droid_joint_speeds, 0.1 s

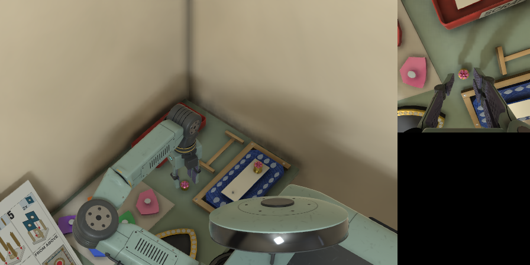R joints -21 110 82 112 68 90 -69, 569 -275 45, 0 0 -100, -40 -92 0, 41. Torso joints 532. Base. Camera -103 618 1559, 37 -53 -76, -81 -58 1

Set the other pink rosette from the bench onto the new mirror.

[-0.01, -0.08, 0.12, 0.08, 0.12, -0.11, -0.03, 0.66, 0.000, 0.000, 0.000, 0.00]
